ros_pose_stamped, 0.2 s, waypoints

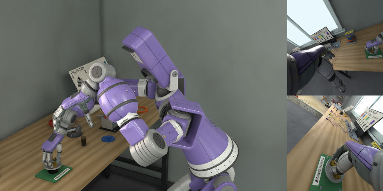R 605 46 62, 0 0 -100, 70 72 0, 20, tips 15 27 125, 24 63 126, 6 63 126, -10 43 56. L 463 308 380, 0 0 -100, -100 0 0, 96, tips 15 12 123, 21 -106 124, 4 -106 125, -13 -107 122. Base. Camera 297 1460 933, -6 -93 -36, -100 6 1
right_pose: {position: {x: 0.6055, y: 0.0457, z: 0.0620}, orientation: {x: 0.377, y: 0.926, z: 0.000, w: 0.001}}
right_gripper: {position: 0.0205}
right_thumb: {thumb_x: 0.0153, thumb_y: 0.0274, thumb_z: 0.1246}
right_index: {index_x: 0.0241, index_y: 0.0630, index_z: 0.1259}
right_middle: {middle_x: 0.0063, middle_y: 0.0627, middle_z: 0.1260}
right_ring: {ring_x: -0.0104, ring_y: 0.0426, ring_z: 0.0555}
left_pose: {position: {x: 0.4631, y: 0.3085, z: 0.3802}, orientation: {x: 0.707, y: -0.707, z: 0.001, w: 0.000}}
left_gripper: {position: 0.0960}
left_thumb: {thumb_x: 0.0151, thumb_y: 0.0120, thumb_z: 0.1231}
left_index: {index_x: 0.0211, index_y: -0.1057, index_z: 0.1242}
left_middle: {middle_x: 0.0040, middle_y: -0.1062, middle_z: 0.1253}
left_ring: {ring_x: -0.0125, ring_y: -0.1069, ring_z: 0.1215}
base: {forward: 0.0000, left: 0.0000, turn_left: 0.000}

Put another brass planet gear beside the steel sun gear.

right_pose: {position: {x: 0.6048, y: 0.0455, z: 0.0766}, orientation: {x: 0.378, y: 0.926, z: 0.000, w: 0.000}}
right_gripper: {position: 0.0233}
right_thumb: {thumb_x: 0.0152, thumb_y: 0.0260, thumb_z: 0.1241}
right_index: {index_x: 0.0241, index_y: 0.0655, index_z: 0.1254}
right_middle: {middle_x: 0.0063, middle_y: 0.0653, middle_z: 0.1256}
right_ring: {ring_x: -0.0103, ring_y: 0.0424, ring_z: 0.0561}
left_pose: {position: {x: 0.4632, y: 0.3084, z: 0.3802}, orientation: {x: 0.707, y: -0.707, z: 0.001, w: 0.000}}
